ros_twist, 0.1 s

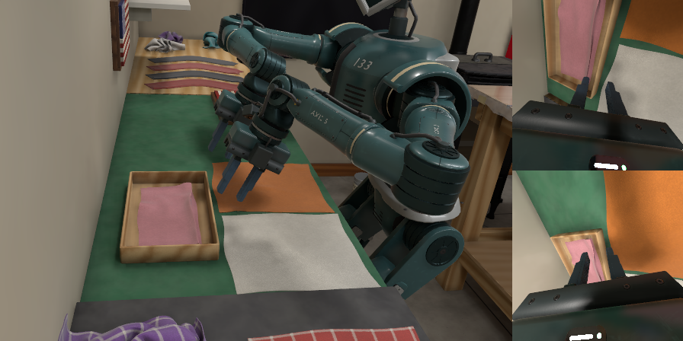R 416 55 100, 43 -1 -90, -90 0 -43, 31. L 414 244 98, 43 0 -90, -90 0 -43, 31. Base. Camera 538 1061 535, -18 -89 -43, -98 16 8

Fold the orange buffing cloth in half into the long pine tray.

right_twist: {linear: {x: -0.128, y: -0.096, z: -0.002}, angular: {x: 0.02, y: 0.46, z: 0.05}}
right_gripper: {position: 0.031}
left_twist: {linear: {x: -0.120, y: -0.102, z: -0.011}, angular: {x: -0.01, y: 0.54, z: 0.00}}
left_gripper: {position: 0.031}
cmd_vel: {linear: {x: 0.000, y: 0.000}, angular: {z: 0.00}}
